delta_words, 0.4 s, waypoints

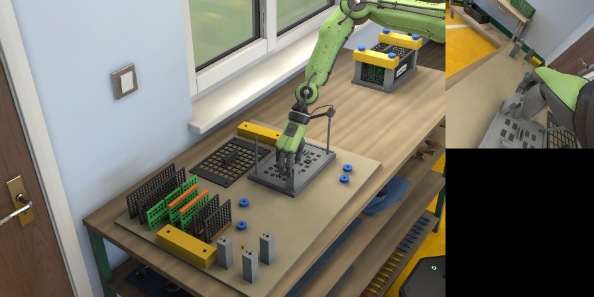R 152 933 1285, 0 100 -1, -59 -1 -80, 38, tips 15 20 125, 24 73 126, 6 73 125, -10 40 66. Base. Camera 1037, -3 55 83, 100 6 0

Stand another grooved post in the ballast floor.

R left 1 up 19 tipaway 0 open 1t500499500i500500500m500500500r500500500 B500500500
